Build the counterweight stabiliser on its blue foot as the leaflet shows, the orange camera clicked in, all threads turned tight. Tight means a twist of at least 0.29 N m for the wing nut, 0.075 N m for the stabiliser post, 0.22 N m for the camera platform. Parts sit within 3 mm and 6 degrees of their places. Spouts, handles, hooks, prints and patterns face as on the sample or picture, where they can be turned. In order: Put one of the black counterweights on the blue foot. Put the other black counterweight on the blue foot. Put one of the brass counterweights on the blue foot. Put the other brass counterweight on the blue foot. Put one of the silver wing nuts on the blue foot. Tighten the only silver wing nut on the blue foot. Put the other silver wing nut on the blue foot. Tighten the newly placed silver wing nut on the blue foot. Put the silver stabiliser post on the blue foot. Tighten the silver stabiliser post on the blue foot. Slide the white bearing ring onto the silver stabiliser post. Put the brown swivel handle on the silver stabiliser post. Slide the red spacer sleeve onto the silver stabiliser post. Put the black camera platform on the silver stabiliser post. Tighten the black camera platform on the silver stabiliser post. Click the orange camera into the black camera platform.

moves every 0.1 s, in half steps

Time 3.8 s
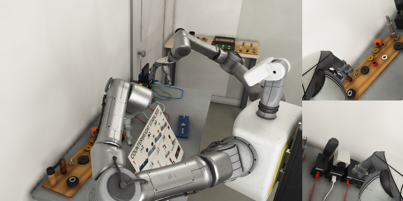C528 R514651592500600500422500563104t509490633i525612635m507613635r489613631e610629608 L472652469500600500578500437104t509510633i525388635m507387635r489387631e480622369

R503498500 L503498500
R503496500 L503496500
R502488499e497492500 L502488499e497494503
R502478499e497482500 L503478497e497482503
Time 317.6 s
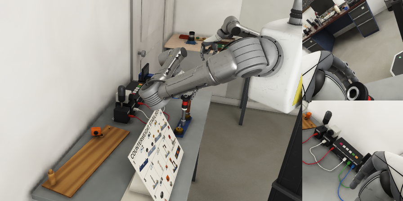C528 R585639648501600500401501517016t515528634i516573635m507546580r489543571e691612625 L549670585501600500400501498043t513482634i526422636m506422635r489453560e506625504

L499500496501568502500t500483497
L499498496500576500500t499484497
L499498496500578500500t499484497e523458573
L499498496500580500500t499483497e513430576
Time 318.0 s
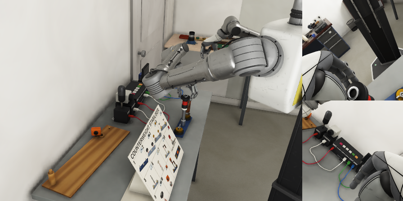C528 R585639648501600500401501517016t515528634i516573635m507546580r489543571e691612625 L549670585501600500412500547043t513482634i526422636m506422635r489453560e509618516

L499498496501578502500t499484497e509416575
L497498497499552503500t499483497
L499498498498522501500t499484497e510474526
Lt499484497
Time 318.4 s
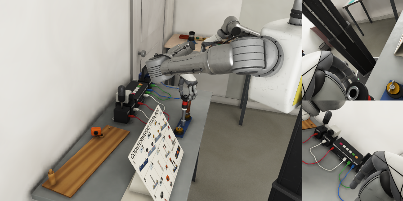C528 R585639648501600500401501517016t515528634i516573635m507546580r489543571e691612625 L549670585500600500436501577043t513481634i526422636m506422635r489453560e510607526

Lt499484497
Lt499484497
Rt499497501i500504501m500500502 Lt499484497
Rt498487502i500516502m499500516 Lt499484497
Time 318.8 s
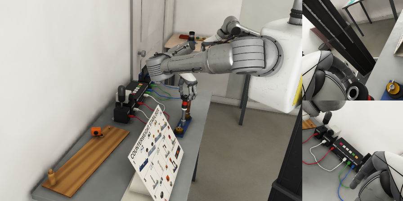C528 R585639648501600500401501517017t515527634i516574636m507546581r489543571e691612625 L549670585501600500436501577043t513481634i526422636m506422635r489453560e510606526

Rt496474502i503527502m498517541 Lt499484498
Rt495469499i506528500m497547550 Lt499484498
Rt496476496i507521497m499556534 Lt499484497
Rt498487497i507512497m502545513 Lt499484497
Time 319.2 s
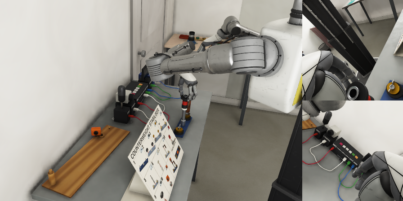C528 R585639648501600500401501517085t509495635i522606636m504588634r489543571e691612625 L549670585500600500436501577043t513481634i526422636m506422635r489453560e510606526

Rm503525501 Lt499484497
Lt499484497i498510498
Lt499486498i499509498m501507498
L497498499t500494499i500504499m500503499
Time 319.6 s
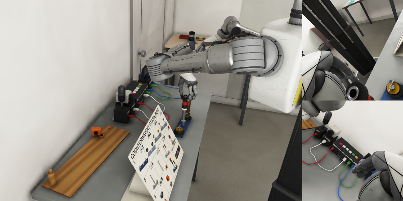C528 R585639648501600500401501517104t509490633i526612635m507612635r489543571e691612625 L549670585500600500436501577043t513481634i526422636m507422635r489453560e510606526

Lt500501500i501500500m499500500e500488508
L497496499i500499500m499500500e499480509
L497494499t500501500m500499500e499480509
L499488498t500501500i499500500e498482507
